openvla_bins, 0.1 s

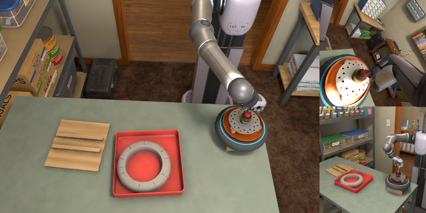R 330 15 954, 0 58 81, 93 -30 21, 0, tips 17 37 68, 14 41 105, 5 37 62, -8 34 56. Base. Camera 984, 0 -58 -81

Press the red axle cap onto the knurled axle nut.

128 126 125 128 128 128 0 128 128 128 129 126 128 128 128 128 128 128 128 128 128 128
